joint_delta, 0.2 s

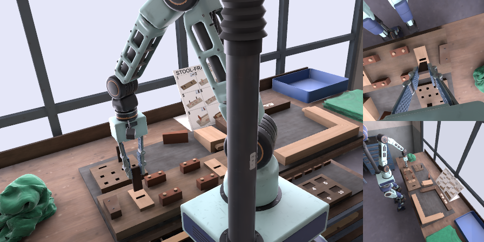R joints -34 16 -12 125 6 39 23, 380 148 156, 0 0 -100, 10 100 0, 29. Torso joints 376. Base. Camera -449 490 731, 76 -49 -43, -56 -82 -7

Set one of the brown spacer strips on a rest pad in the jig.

R500505503513504487499488 B500500500
